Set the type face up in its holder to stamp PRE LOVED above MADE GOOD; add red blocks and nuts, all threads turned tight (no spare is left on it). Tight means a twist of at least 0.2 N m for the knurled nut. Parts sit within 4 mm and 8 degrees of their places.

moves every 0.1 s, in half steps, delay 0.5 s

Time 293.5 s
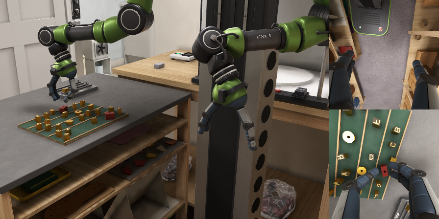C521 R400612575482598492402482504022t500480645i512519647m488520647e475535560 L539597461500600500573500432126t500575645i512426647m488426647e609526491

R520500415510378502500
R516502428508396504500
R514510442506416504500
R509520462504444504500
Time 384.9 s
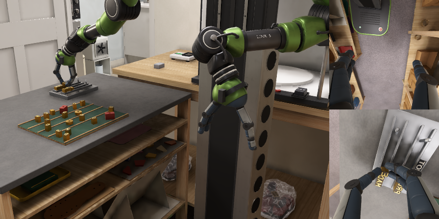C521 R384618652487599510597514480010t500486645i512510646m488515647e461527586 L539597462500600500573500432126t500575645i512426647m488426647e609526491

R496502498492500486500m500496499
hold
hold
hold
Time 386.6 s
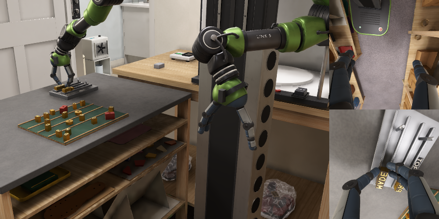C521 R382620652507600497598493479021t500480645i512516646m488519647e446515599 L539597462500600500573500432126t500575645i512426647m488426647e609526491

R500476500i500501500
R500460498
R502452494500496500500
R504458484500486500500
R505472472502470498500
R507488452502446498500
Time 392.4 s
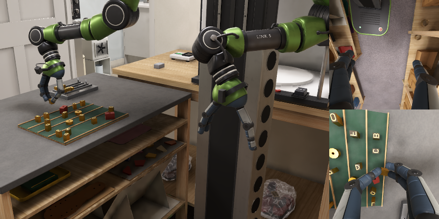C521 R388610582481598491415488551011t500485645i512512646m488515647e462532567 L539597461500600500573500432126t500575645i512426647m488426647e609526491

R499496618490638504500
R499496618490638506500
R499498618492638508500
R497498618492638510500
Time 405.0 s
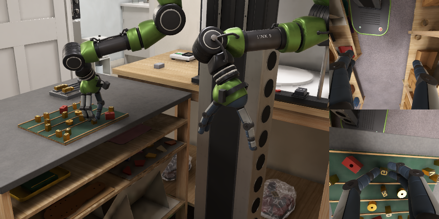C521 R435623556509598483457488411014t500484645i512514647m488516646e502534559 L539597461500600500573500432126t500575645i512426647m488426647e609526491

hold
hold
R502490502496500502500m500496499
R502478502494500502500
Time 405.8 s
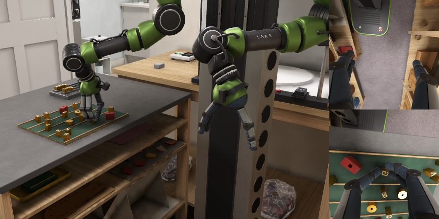C521 R435622556509598482457488411010t500485645i512510646m488515646e502534559 L539597461500600500573500432126t500575645i512426647m488426647e609526491

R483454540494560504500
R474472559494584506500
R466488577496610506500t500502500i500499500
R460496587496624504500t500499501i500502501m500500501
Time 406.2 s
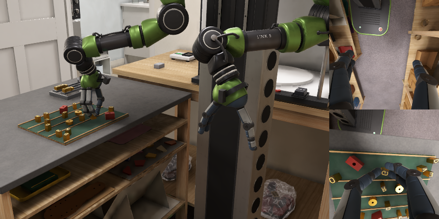C521 R435615557506597478454483413010t500485645i512510646m488515647e506534558 L539597461500600500573500432126t500575645i512426647m488426647e609526491

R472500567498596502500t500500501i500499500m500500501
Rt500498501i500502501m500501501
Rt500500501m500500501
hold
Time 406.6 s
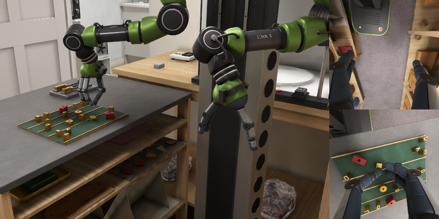C521 R431609565492596474422478441006t500488644i512510646m488512646e504534554 L539597461500600500573500432126t500575645i512426647m488426647e609526491

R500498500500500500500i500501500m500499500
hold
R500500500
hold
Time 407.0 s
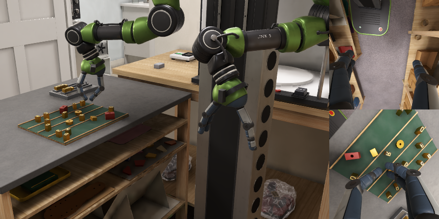C521 R427609574482596479405477478008t500487645i512511647m488512647e500535553 L539597461500600500573500432126t500575645i512426647m488426647e609526491

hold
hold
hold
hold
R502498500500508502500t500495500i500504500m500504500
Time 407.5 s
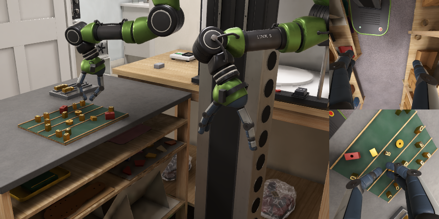C521 R427609573482596479405477478007t500487646i512512647m488512647e500535553 L539597461500600500573500432126t500575645i512426647m488426647e609526491

R502498498500518502500t500492500i500508500m500508500
R504500496500536502500
R506500494500558500500
R508500490500584494500
R508498488498606490500
R508498486496622484500
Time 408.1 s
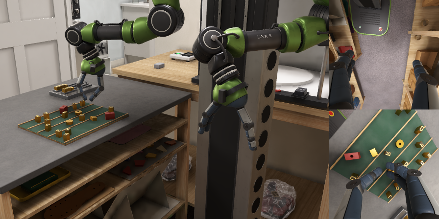C521 R427609573481596480405477480011t500485646i512513647m488513647e500535553 L539597461500600500573500432126t500575645i512426647m488426647e609526491

R508500486492632482500
R508500486486636482500
R510500486482636484500
R510498488478636489500
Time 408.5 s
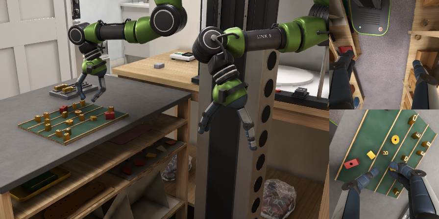C521 R427609572476596488404477515023t500480646i512519647m488519647e503534551 L539597461500600500573500432126t500575645i512426647m488426647e609526491

R510500488476634491500
R510500488474630497500
R508500488476622501500
R508500490480604505500
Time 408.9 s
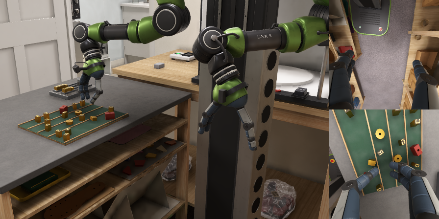C521 R428609570481598500439488578023t500479646i512520647m488520647e506533549 L539597461500600500573500432126t500575645i512426647m488426647e609526491

R506504494484582506500
R506516496490556506500
R504528498494534504500
R502542500
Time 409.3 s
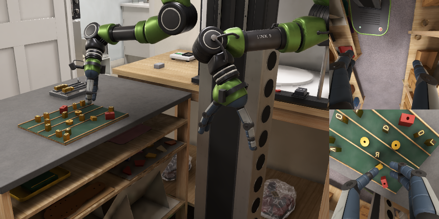C521 R430609568486599499512502599023t500479646i512520647m488520647e512531542 L539597461500600500573500432126t500575645i512426647m488426647e609526491

R500546502498506502500
R500540502
R500526500
R500514500
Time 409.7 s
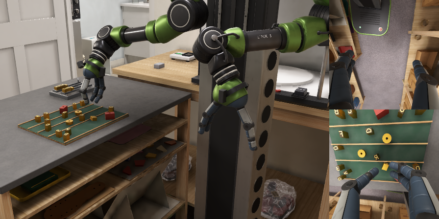C521 R431610567482598498555511583023t500479646i512520647m488520647e517528537 L539597461500600500573500432126t500575645i512426647m488426647e609526491

hold
hold
hold
hold
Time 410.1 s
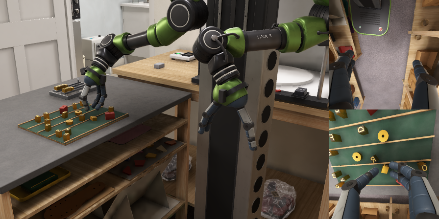C521 R431617567481598498559513580023t500479646i512520647m488520647e516529538 L539597461500600500573500432126t500575645i512426647m488426647e609526491

hold
hold
R502502500500500502500
R502504502502500502500
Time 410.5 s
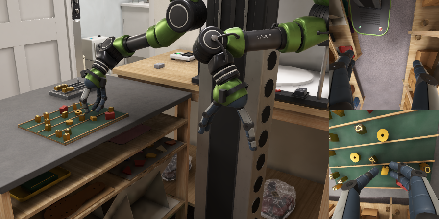C521 R431618567481598498558513580023t500479646i512520647m488520647e516529538 L539597461500600500573500432126t500575645i512426647m488426647e609526491

R502512502
R500518502
R500522500
R500522500
R500518500
R500514502t500505500i500495500m500495500
R500510500t500506500m500494500
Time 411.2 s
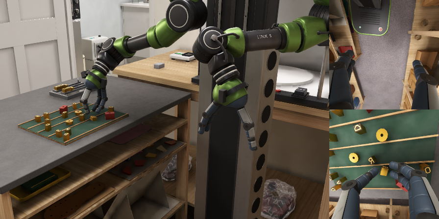C521 R431620567480598499558513580023t500479646i512520647m488520647e515529538 L539597461500600500573500432126t500575645i512426647m488426647e609526491

R500508500t500506500i500495500m500494500
Rt500502499i500499499m500498499
Rt500504498i500497499m500496498
Rt500506498i500496499m500495498
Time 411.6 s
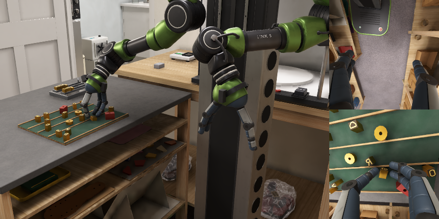C521 R431623567481598499558513580022t500480646i512519647m488519647e514530539 L539597461500600500573500432126t500575645i512426647m488426647e609526491

Rt500505498
hold
hold
R500490502
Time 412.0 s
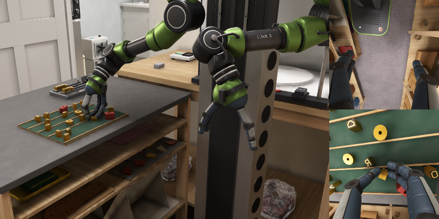C521 R431624567480598499558513580013t500485645i512514646m488515647e514530539 L539597461500600500573500432126t500575645i512426647m488426647e609526491

R500478502
R500460502
R500450500500496500500t500503499
R500456500504486500500t500502500i500499500
R502470498506472502500t500497502i500501501m500501501
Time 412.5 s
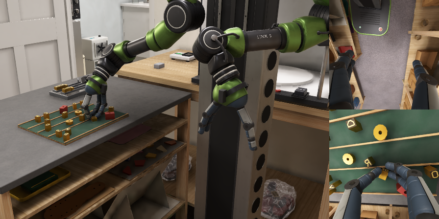C521 R431624567480598499558513580010t500486645i512511646m488515647e514530539 L539597461500600500573500432126t500575645i512426647m488426647e609526491

R502484500506474502500t500498501i500499500m500500501
Rt500497502i500501501m500501501
hold
R500500500500498500500
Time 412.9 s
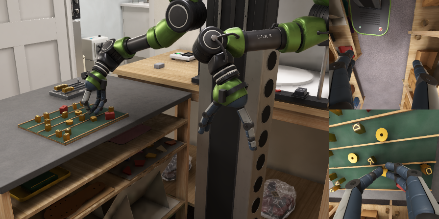C521 R431618567480598498557513581004t500490643i512511646m488510645e516529538 L539597461500600500573500432126t500575645i512426647m488426647e609526491

hold
hold
hold
hold
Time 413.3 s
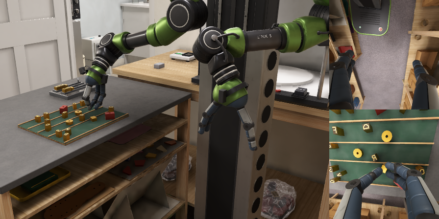C521 R431615567480598499547511588007t500488645i512511646m488511646e516529538 L539597461500600500573500432126t500575645i512426647m488426647e609526491

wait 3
R500500500502496500500t500495500i500505500m500505501
R500500500504490498500t500492500i500508500m500509501
R502498500504474496500m500508500
R502498500506456494500
R502500498508430492500
R502500496510408492500
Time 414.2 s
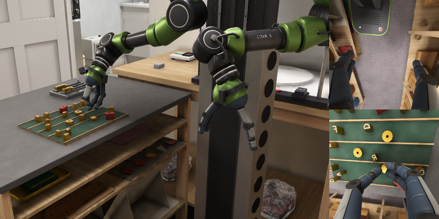C521 R431615566480598499546510588009t500486646i512513647m488512646e516529538 L539597461500600500573500432126t500575645i512426647m488426647e609526491

R502500496514392492500
R504500496514382494500
R504500496516378496500
R504500494516376498500
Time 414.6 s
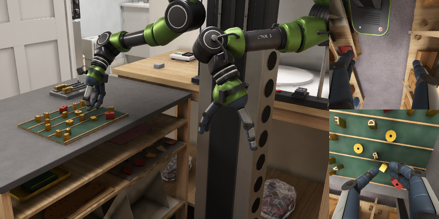C521 R432615566484599498519505598024t500479646i512520647m488520647e513531541 L539597461500600500573500432126t500575645i512426647m488426647e609526491

R504498494516376502500
R504498494514374504500
R504498496512374506500
R504500496510372506500
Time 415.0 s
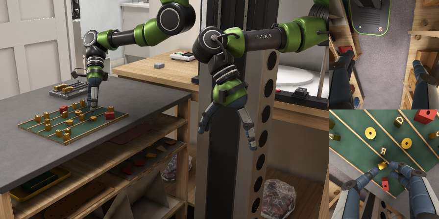C521 R432615565488599497461498592024t500479646i512520647m488520646e506533548 L539597461500600500573500432126t500575645i512426647m488426647e609526491

R504500496510370506500
R504500496508370504500
R502498496508374504500
R502498496506382502500
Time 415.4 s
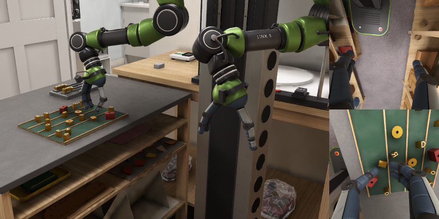C521 R433615564488599497410490541024t500479646i512520647m488520646e504534553 L539597461500600500573500432126t500575645i512426647m488426647e609526491

R502498498506398502500
R502500498506418500500
R502506500506444500500
R500512498506466498500
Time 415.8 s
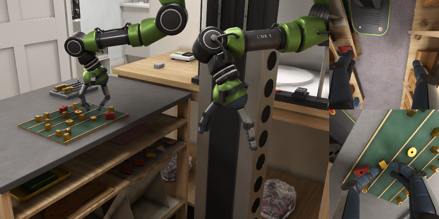C521 R433615564488599493406486468024t500479646i512520647m488520646e506534556 L539597461500600500573500432126t500575645i512426647m488426647e609526491

R500518500504484498500
R498520500504494498500
R500516500504498498500
R500510500504500498500
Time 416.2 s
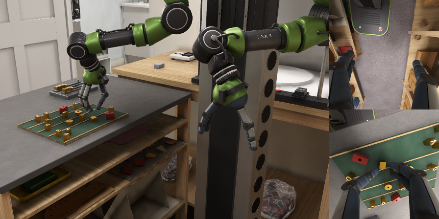C521 R433615563492599491435488425024t500479646i512520647m488520646e509533558 L539597461500600500573500432126t500575645i512426647m488426647e609526491

hold
R500502500
hold
hold
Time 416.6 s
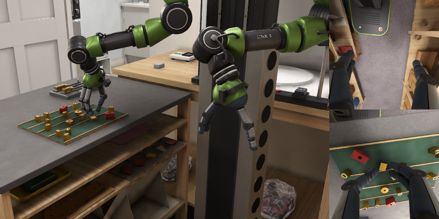C521 R433618563494600493441491420024t500479646i512520647m488520646e507533559 L539597461500600500573500432126t500575645i512426647m488426647e609526491

hold
hold
hold
R502502498502498498500
R502506496502498496500
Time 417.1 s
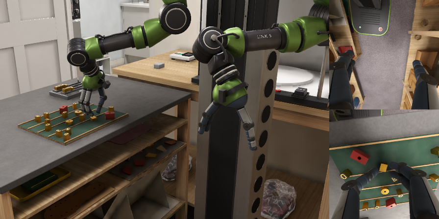C521 R433619563495600494440492420024t500479646i512520647m488520646e507534559 L539597461500600500573500432126t500575645i512426647m488426647e609526491

R502514496
R500518498
R502522500
R502522500
R502520500
R500516500t500505500i500495500m500496500
R500510500t500506500m500495500
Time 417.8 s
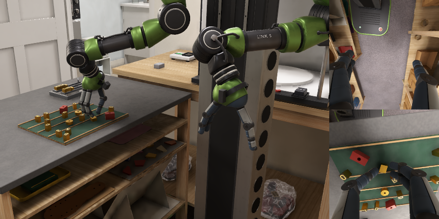C521 R433620563496600495441494419024t500479646i512520647m488520646e505534559 L539597461500600500573500432126t500575645i512426647m488426647e609526491

R500508500t500506500i500495500
Rt500505500i500495500m500495500
Rt500502499i500498499m500499499
Rt500505498i500497499m500497499
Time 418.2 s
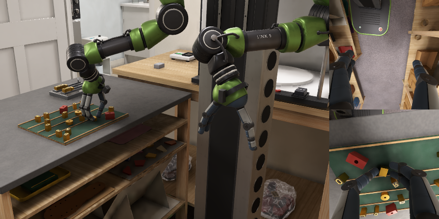C521 R433624563497600495441494419024t500479646i512520647m488520646e504534559 L539597461500600500573500432126t500575645i512426647m488426647e609526491

Rm500496498
Rt500505498i500497499
Ri500498499
Rt500504499
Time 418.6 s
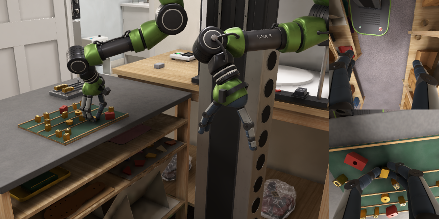C521 R433625563497600495441494419013t500485646i512513647m488516647e504534559 L539597461500600500573500432126t500575645i512426647m488426647e609526491

Rm500495499
R500494500
R500484500498500500500
R500470502498500502500
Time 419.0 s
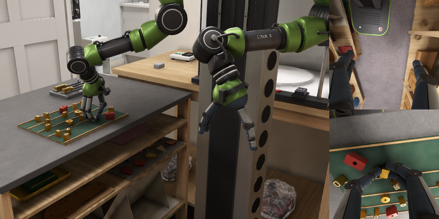C521 R433625563497600495441494419010t500486645i512511645m488516646e504534559 L539597461500600500573500432126t500575645i512426647m488426647e609526491

R502454502496502502500
R502448500496508504500
R502456496496520504500
R500470492498540504500
R500486486498562502500
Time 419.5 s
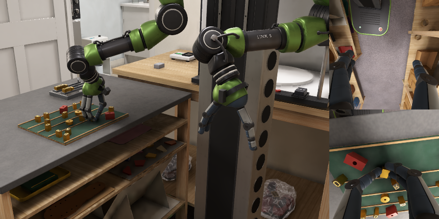C521 R433624562496600495441494419009t500487645i512510645m488516647e505534559 L539597461500600500573500432126t500575645i512426647m488426647e609526491

R497494480498586502500
R497500476498608502500
R497500474498622502500
R497500472498628500500
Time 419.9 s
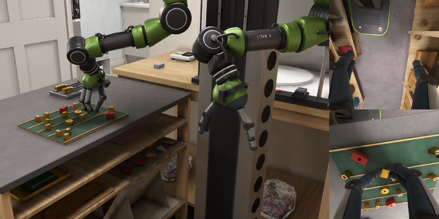C521 R433616562494600493436491424009t500487645i512510645m488516647e508533559 L539597461500600500573500432126t500575645i512426647m488426647e609526491

R497498472500624498500
R497498476500614496500
R499500480498594496500
R500506486498570496500m500493498
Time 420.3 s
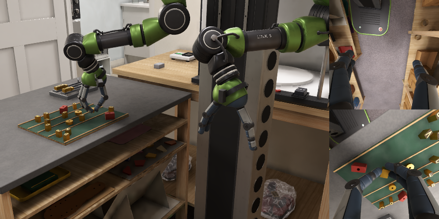C521 R433615559489599497407489465009t500487645i512510645m488516647e505534558 L539597461500600500573500432126t500575645i512426647m488426647e609526491

R500516492496546496500
R500528496
R500538498496512498500
R500544500
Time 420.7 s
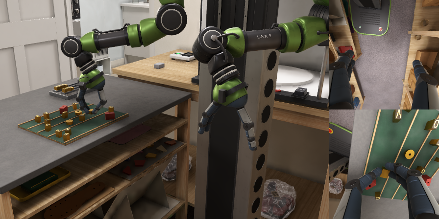C521 R432615554490599504406489533009t500487645i512510645m488516647e504534557 L539597461500600500573500432126t500575645i512426647m488426647e609526491

R500540502498502498500
R500530502
R500516500498498498500
R500506500
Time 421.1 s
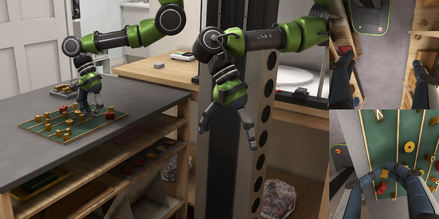C521 R432618553494600505418492557009t500487645i512510645m488516647e503534557 L539597461500600500573500432126t500575645i512426647m488426647e609526491

hold
hold
Rt500502499m500495498
Rt500501500m500498500
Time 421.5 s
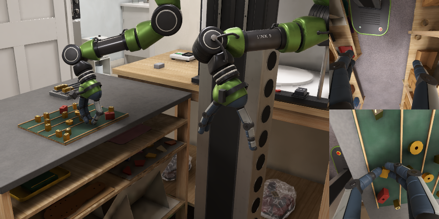C521 R432625553495600504419494558009t500487645i512510645m488516647e500535557 L539597461500600500573500432126t500575645i512426647m488426647e609526491

Rt500499500i500501500m500501500
Rt500498500i500503500m500502500
Rt500497500i500504500m500503500
Rt500495500i500505500m500504500
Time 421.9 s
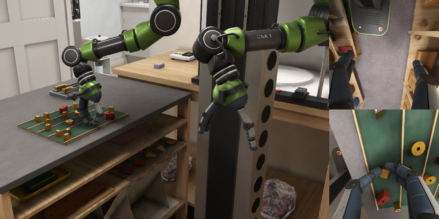C521 R432625553495600503419494558009t500486645i512510645m488515647e500535557 L539597461500600500573500432126t500575645i512426647m488426647e609526491

Rt500492500i500508501m500505500
Rt500491500i500507501
Rt500492501i500506501m500502500
Rt500494501
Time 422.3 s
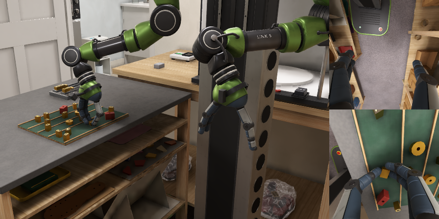C521 R432625553495600503419494558013t500485645i512512645m488518647e500535556 L539597461500600500573500432126t500575645i512426647m488426647e609526491

hold
hold
R502490500t500499500m500498499
R502478500t500506498i500495499m500494498
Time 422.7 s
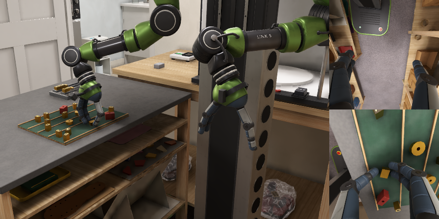C521 R432625553495600503419494558027t500477645i512520646m488522647e500535556 L539597461500600500573500432126t500575645i512426647m488426647e609526491

R500460500t500516495i500489497m500487496
R500448502500500502500t500524491i500482494m500482494
R502442502496500508500t500497502i500502501m500503501
R504444504490500516500t500491505
R508460506481500529500
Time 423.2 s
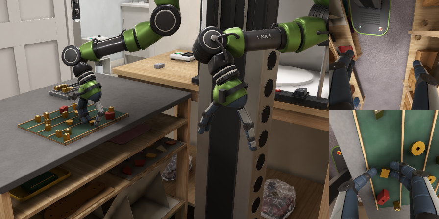C521 R432624553495600503419494558028t500476645i512521646m488520646e500535556 L539597461500600500573500432126t500575645i512426647m488426647e609526491

R510478508473500539500m500505502
R512494510463500551500
R512500512460500561500
R514502512458502565500
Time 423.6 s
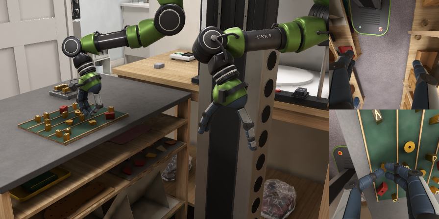C521 R432615553491600501419492558014t500484644i512515645m488514645e505534556 L539597461500600500573500432126t500575645i512426647m488426647e609526491

R512504510460502565500
R510504508465500555500
R506506508473500545500
R504510506481500531500
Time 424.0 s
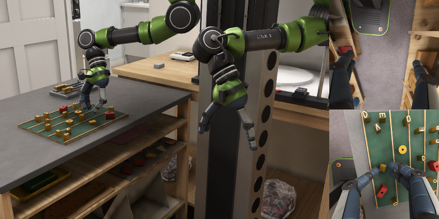C521 R433612554466592482422483560022t500480646i512519646m488520647e516531547 L539597461500600500573500432126t500575645i512426647m488426647e609526491

R502518504488500518500
R502526502
R500532502498500504500
R500528502
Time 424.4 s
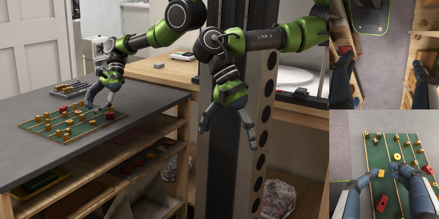C521 R435612555438570465430471566022t500480646i512519646m488520647e513529534 L539597461500600500573500432126t500575645i512426647m488426647e609526491

R500520500
hold
hold
hold
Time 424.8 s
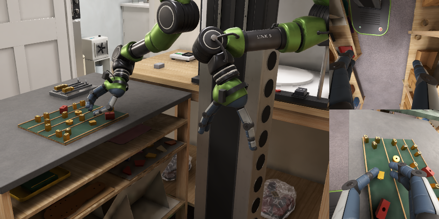C521 R435616555432562461433469568022t500480646i512519646m488520647e508530533 L539597461500600500573500432126t500575645i512426647m488426647e609526491

hold
hold
hold
hold
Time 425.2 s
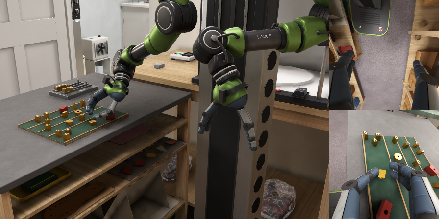C521 R435618555432562461433469568022t500480646i512519646m488520647e507531534 L539597461500600500573500432126t500575645i512426647m488426647e609526491

R502504502
R502506504502498500500
R502514504
R500518502
R500522500
R500522500
R500518500
R500516500t500505500i500497501m500495500
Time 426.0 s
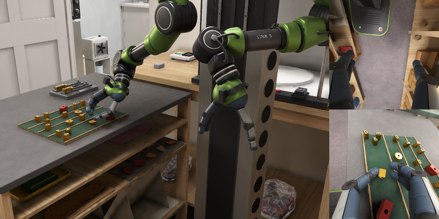C521 R435619555432563461433469567022t500480646i512519646m488520647e507531534 L539597461500600500573500432126t500575645i512426647m488426647e609526491

R500510502i500496501
R500508502t500506500i500495500m500494500
R500504502t500501500i500499500m500499500
Rt500504499i500497499m500497499
